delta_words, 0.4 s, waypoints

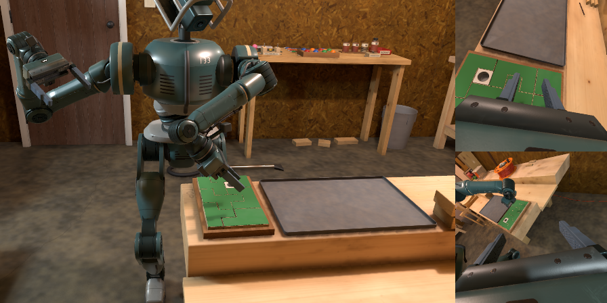R -421 304 1079, 73 51 -45, -61 21 -76, 110. L 51 502 975, 70 71 12, 18 0 -98, 46. Base. Camera 602, 2 39 92, 100 -5 0

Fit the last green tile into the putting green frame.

R right 0 L left 19 up 35 near 3 tipaway 0
